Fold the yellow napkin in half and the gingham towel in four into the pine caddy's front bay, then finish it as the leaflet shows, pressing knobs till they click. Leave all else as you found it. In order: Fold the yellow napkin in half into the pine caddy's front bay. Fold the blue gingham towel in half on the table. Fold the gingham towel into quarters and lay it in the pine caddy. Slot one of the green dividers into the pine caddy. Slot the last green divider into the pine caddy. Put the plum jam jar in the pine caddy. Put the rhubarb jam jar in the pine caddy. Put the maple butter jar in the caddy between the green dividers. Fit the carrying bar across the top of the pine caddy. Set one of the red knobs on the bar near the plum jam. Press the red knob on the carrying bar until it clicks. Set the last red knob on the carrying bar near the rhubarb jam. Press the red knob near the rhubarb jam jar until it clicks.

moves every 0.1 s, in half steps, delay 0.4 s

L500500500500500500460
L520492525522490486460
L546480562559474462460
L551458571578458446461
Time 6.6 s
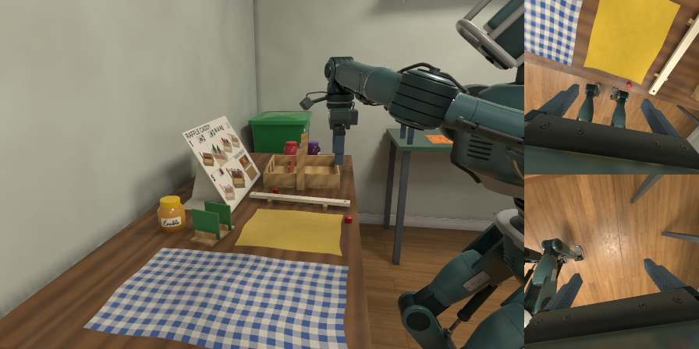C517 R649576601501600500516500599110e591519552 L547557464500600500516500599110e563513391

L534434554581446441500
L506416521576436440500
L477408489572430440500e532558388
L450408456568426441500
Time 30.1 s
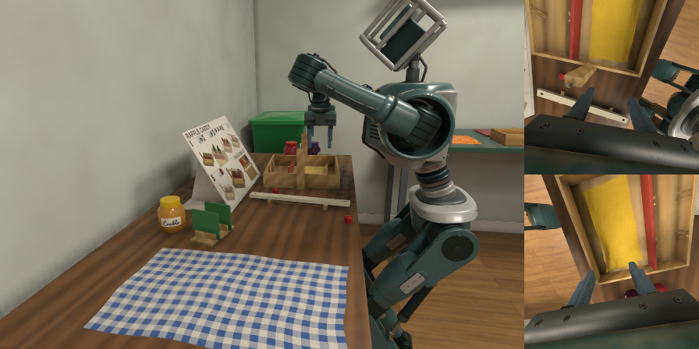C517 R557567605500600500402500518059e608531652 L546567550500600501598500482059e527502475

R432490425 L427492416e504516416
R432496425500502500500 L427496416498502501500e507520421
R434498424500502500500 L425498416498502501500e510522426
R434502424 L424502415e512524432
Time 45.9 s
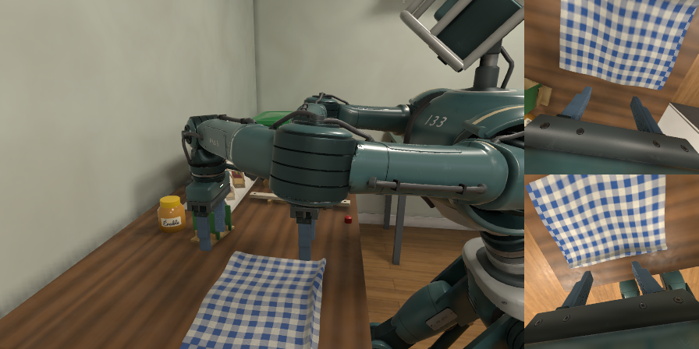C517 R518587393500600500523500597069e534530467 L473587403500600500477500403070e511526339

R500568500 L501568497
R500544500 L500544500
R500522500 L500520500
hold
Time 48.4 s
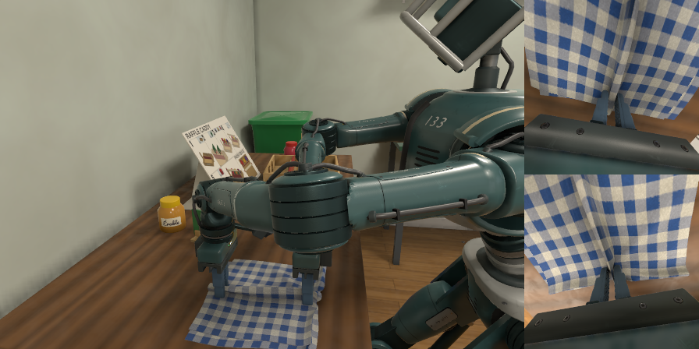C517 R518611394500600499521501598007e534543466 L475612402500600500479500402012e511538338

L499504498500500500495
L499504498500498500520
hold
hold
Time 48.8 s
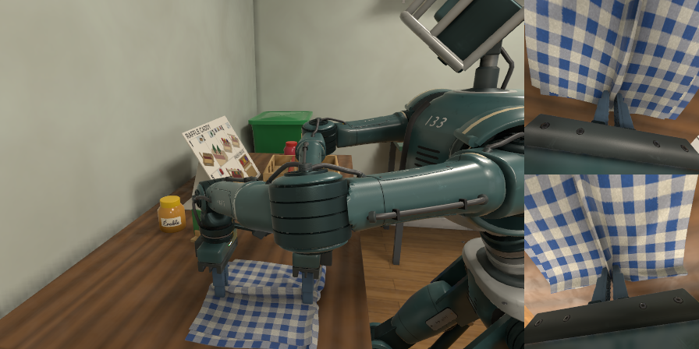C517 R518611394500600499521501598006e534543466 L475612402500600500479500402010e511538338

hold
hold
hold
hold
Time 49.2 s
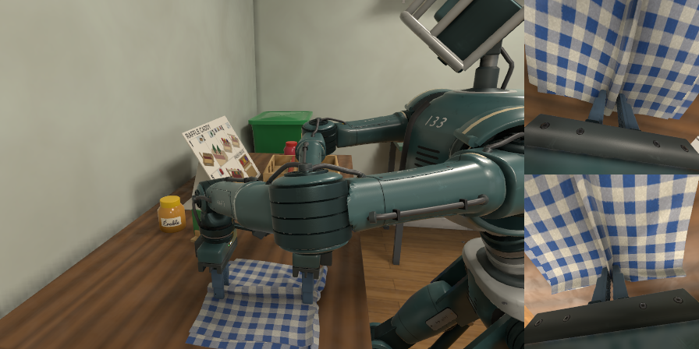C517 R518611394500600499521501598006e534543466 L475612402500600501480501402029e511538338

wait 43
L501504497499500498515
hold
L501504497500500500529
L499504498
L499504498500500500527
hold
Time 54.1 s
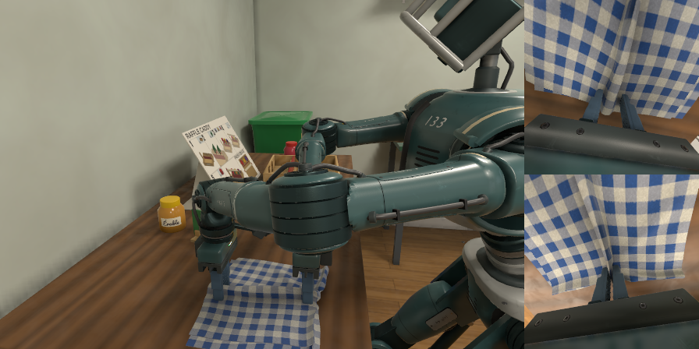C517 R518611394500600499521501598006e534543466 L475612402500600500480500402040e511538338

hold
L499504496
hold
L499502496
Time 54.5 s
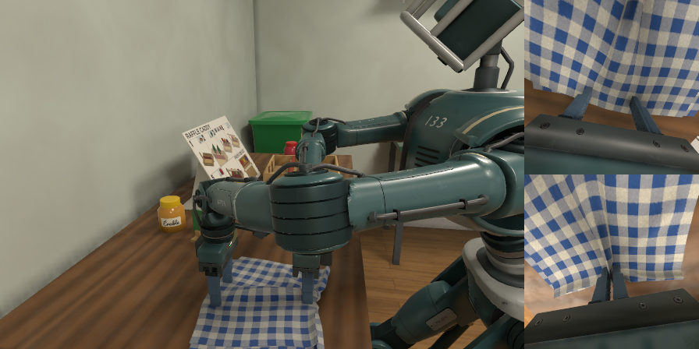C517 R518611394500600499521501598006e534543466 L475612402499600501480500402076e511538338

L499500498
L499492498
L498488501
L500490506
L502500510
L501512508
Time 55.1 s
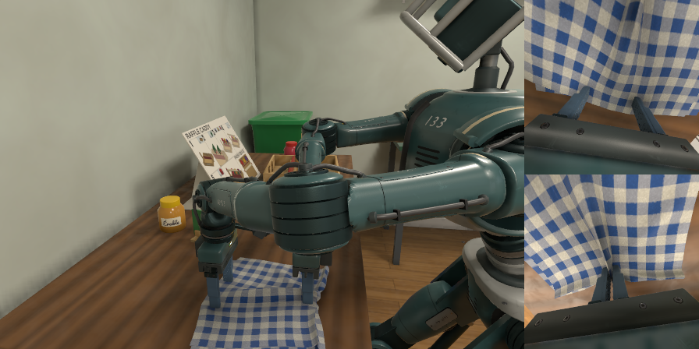C517 R518611394500600499521501598006e534543466 L475611401500600500480500402076e511538337

L499518503e495500510
L500514500e498498507
Le499500503
R499510503502500499490
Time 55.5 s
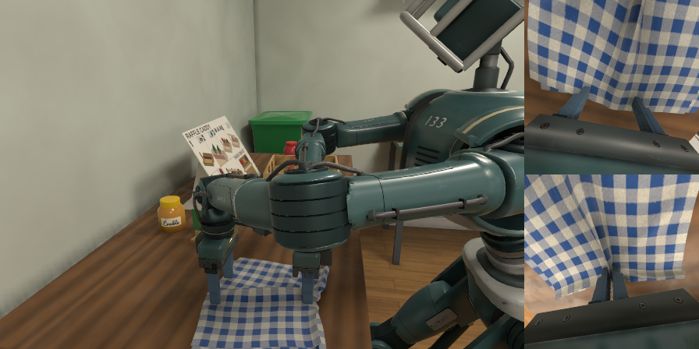C517 R518611394500600499521501598006e534543466 L475611403500600500480500402076e511538338

hold
hold
L500508500499500498500
hold
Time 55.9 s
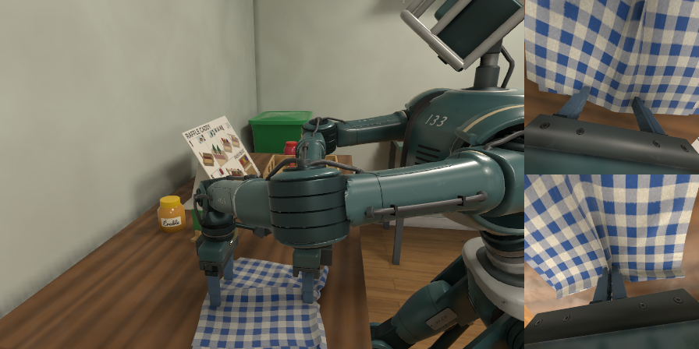C517 R518611394500600499521501598003e534543466 L475612403499600500480500402076e510537339

hold
L500506500500500500490
hold
hold
L499506498499500498497
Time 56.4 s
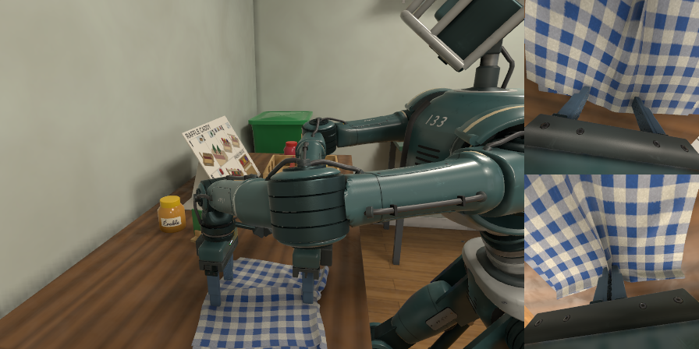C517 R518611394500600500521500598003e534543466 L475612403500600500480500402076e510537339

hold
hold
L501506497500500500490
hold
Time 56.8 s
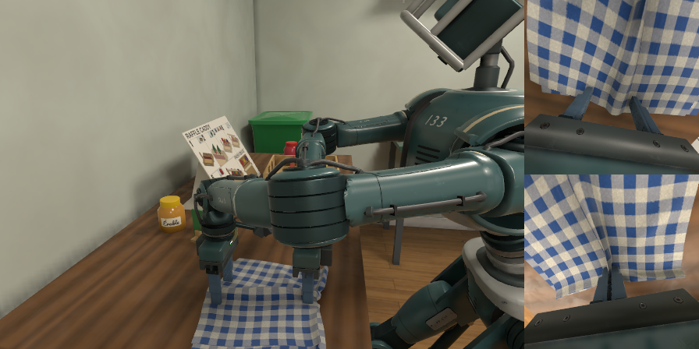C517 R518611394500600500521500598003e534543466 L475612403500600500480500402064e510537339

L502506499500500500490
L504506499499500498490
L504506499499500498490
L504506499499500498490
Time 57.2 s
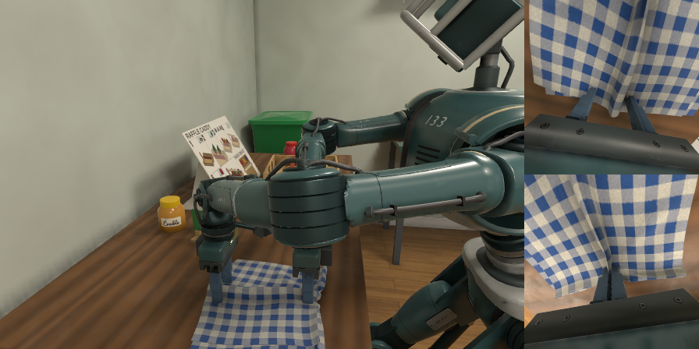C517 R518611394500600500521500598003e534543466 L475612403499600500480500402050e510537339

L501506497500500500490
L501506497500500500490
L499506498499500498490
L497506499499500498490
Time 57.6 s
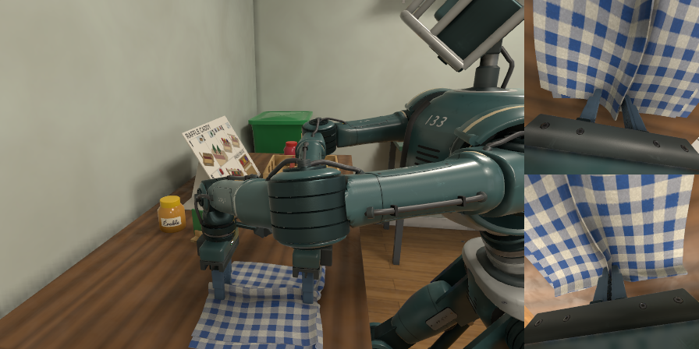C517 R518611394500600500521500598003e534543466 L476612403500600500480500402030e510537339

L498506501499500498492
L497504499500500500492
L497504499500500500495
hold
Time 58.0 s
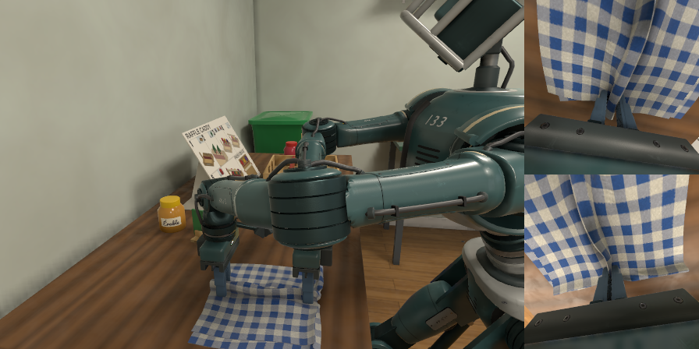C517 R518611394500600500521500598003e534543466 L475612403500600500479500402015e511537339

hold
hold
R499498504 L497494499498500501490
R499486504 L497484499
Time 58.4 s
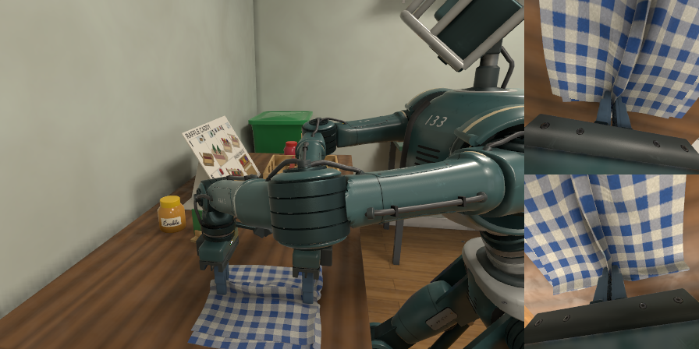C517 R518611394500600500521500598003e534543466 L475612403500600501479500402005e511537339

R499472503 L500470500500500500500
R500462500 L502460499
R502450499 L500450500
R500442500 L500444500
R500460500 L500460500
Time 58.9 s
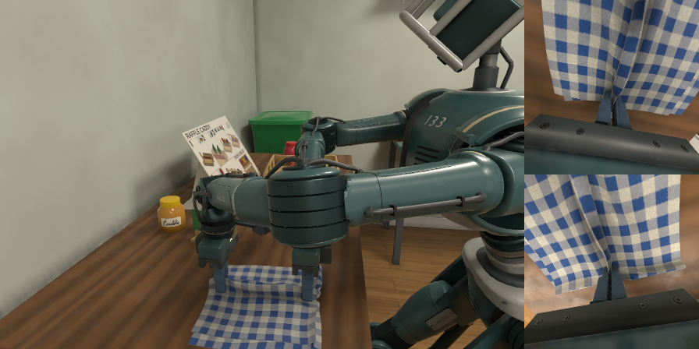C517 R518607394500600500521500598003e534541467 L475607403499600500479500402004e511536339

R500486500 L500486500
hold
hold
hold
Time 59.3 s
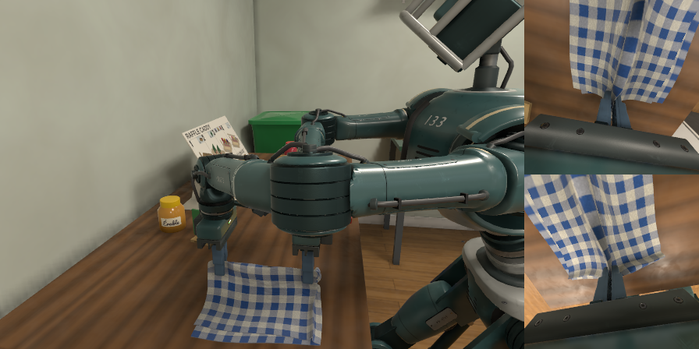C517 R518598394500600500521500598003e534537467 L475598403499600500479500402004e511532337

hold
R500464500e501474502 L500464500e500498500
R501424502500498500500 L500424500e504464499
R503402514500492500500 L501402504500494500500e507442502
R503406531500486500500 L503406509499486498500
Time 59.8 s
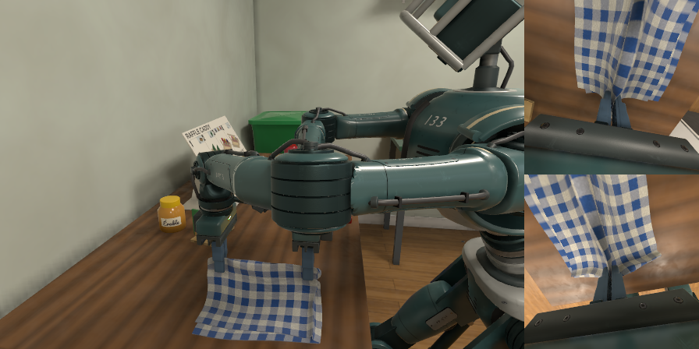C517 R518598394500600500521500598003e534537467 L475598403500600500479500402004e511532337

R501428561500472500500 L502428518499470498500
R500448589500458500500 L503448525500458500500
R499464604500450500500 L505464530500450500500
R498470607500448500500 L507470531500448500500
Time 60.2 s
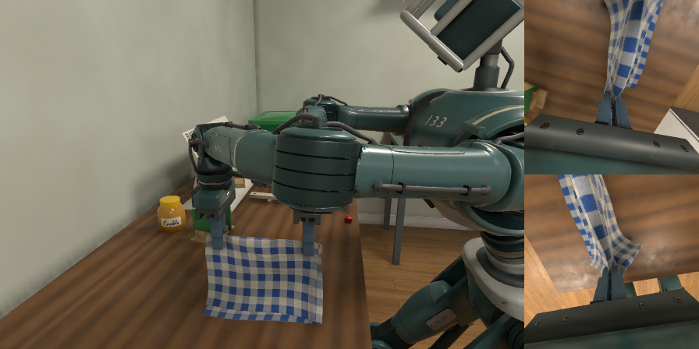C517 R518581397500600500516500599003e534527470 L475581404500600500484500401004e512523338

R496474606500448500500e524494596 L512472532500448500500e501476525
R491474605500448500500 L513472531499448498500e503472525
R485472605500446500500 L516472532499446498500
R481474605500444500500 L520474531497444499500
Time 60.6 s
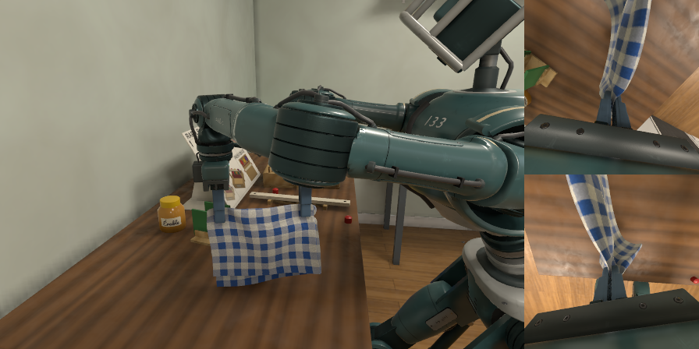C517 R518571417500600499483501599003e537525490 L476572410500600500517500402004e512519343

R478472604500444500500 L523472534497444499500
R475470602498444501500e540498564 L526470537499444498500
R473470601501444502500e544478556 L530468542500446500500
R470468598501444502500e542472546 L534468547500446500500
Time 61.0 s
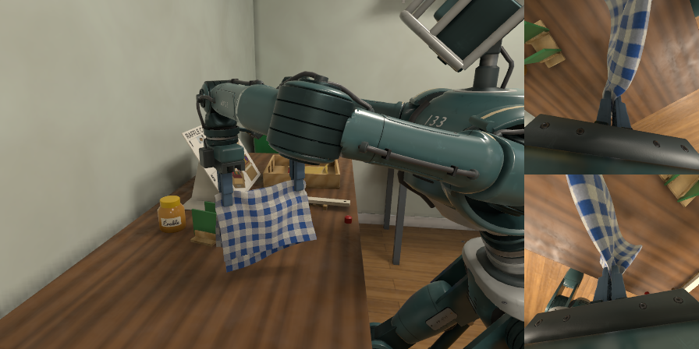C517 R515565442501600498443502582003e544525508 L480565417501600498558498418004e512514349

R465466598503442501500e539470537 L539468554502444499500
R464468596501442504500e535478532 L540468558503442501500
R469470590501446504500e528486526 L543468561503444501500
R476474581503450503500e529480521 L545472558503450501500
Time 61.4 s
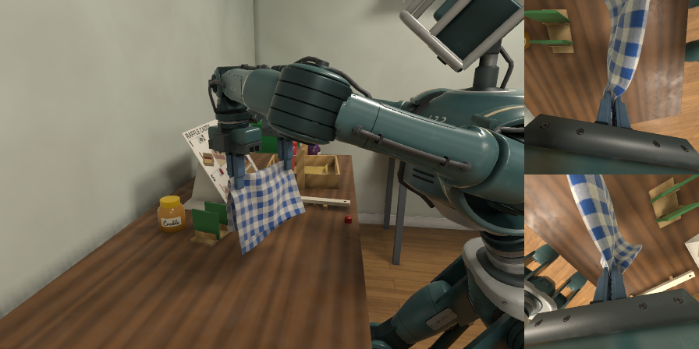C517 R509558463502600498415502553003e553522520 L487558426501600498585498447004e513509356

R486484550503468503500e519478510 L530484536501470502500
R493492517 L510494511500488500500
L500500500
hold
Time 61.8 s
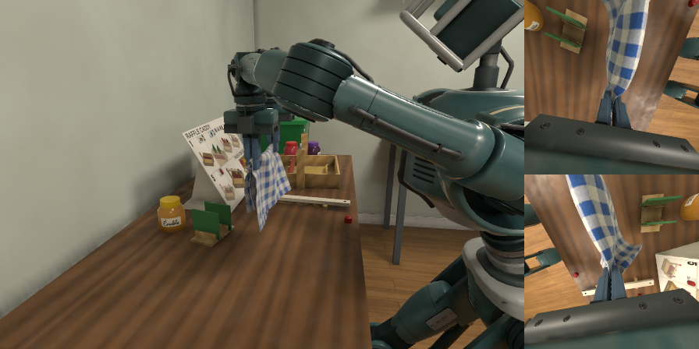C517 R504553480501600499402501522003e560517526 L495553437500600500598500479004e515503365

hold
hold
hold
B500499500
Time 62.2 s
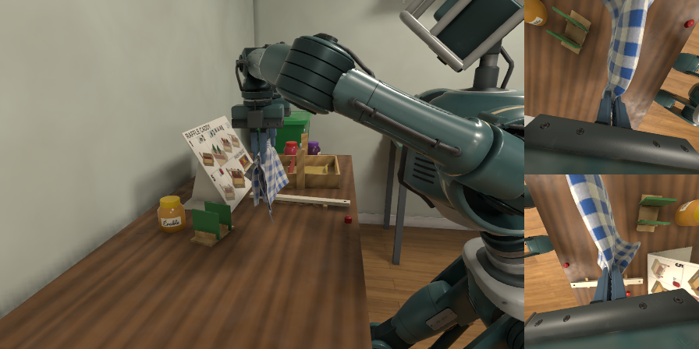C517 R503552482500600500401500517003e561516527 L496552439500600500599500484004e516502366

B500498500
B500495500
B501492500
L500500500 B501490500
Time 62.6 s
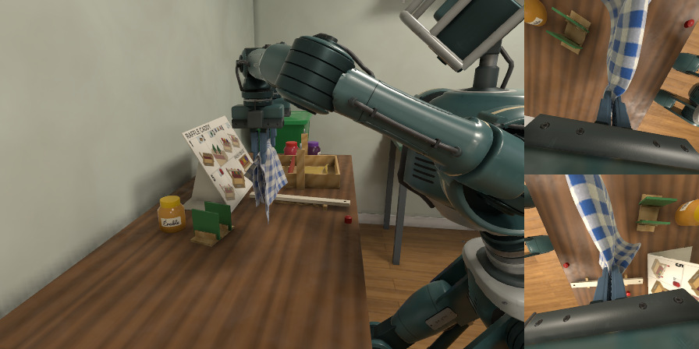C517 R503552482500600500401500517003e561516527 L496552439500600500599500484004e516502366

B501487500
B501485500
B501482500
B501480500
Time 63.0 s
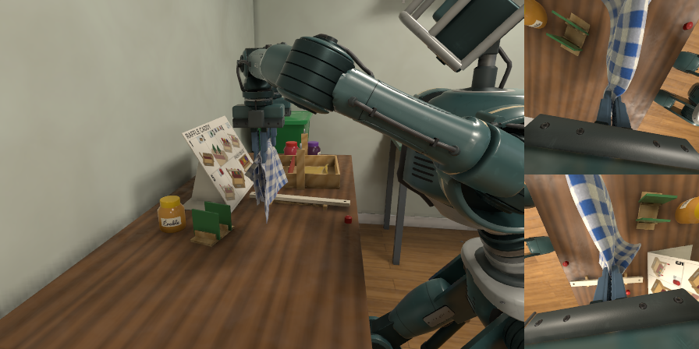C517 R504552486500600500401500517003e561516530 L497552442500600500599500484004e516502369

B502478500
B502476500
B502473500
B502471500
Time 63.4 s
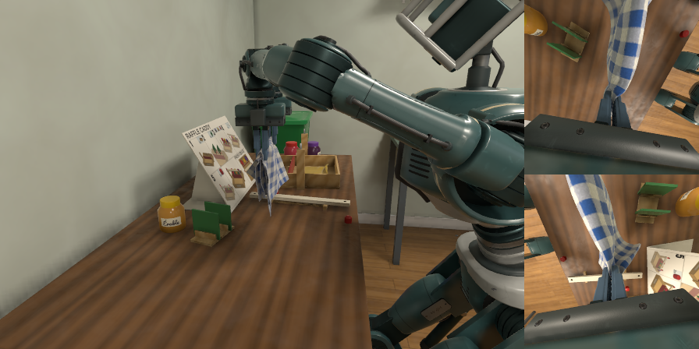C517 R505552492500600500401500517003e562516537 L498552449500600500599500484004e518502376

B502470500
B502469500
R500500500500498500500 B503466500
B503464500
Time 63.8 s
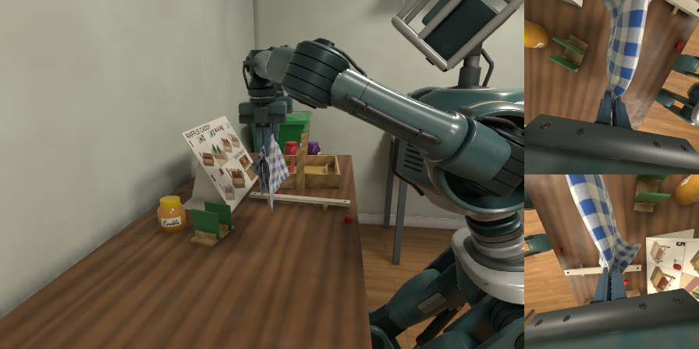C517 R507552505500600500401500517003e564516548 L500552462500600500599500484004e519502387

B503463500
B503462500
B503462500
B503461500
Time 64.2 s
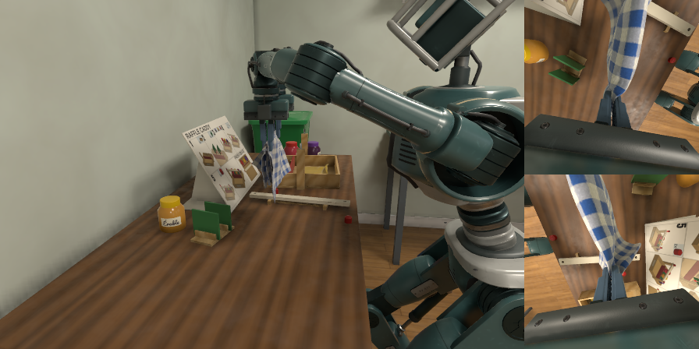C517 R509552519500600500401500516003e566516562 L502552476500600500599500484004e521502401

B502460500
B503459500
B503459499
B503459499
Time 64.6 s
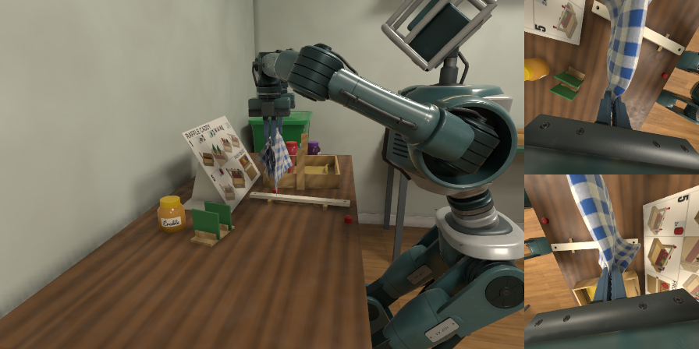C517 R511552533500600500401500516003e569516578 L504552490500600500599500484004e524502417

B503459500
B503458500
B503459500
B503459500
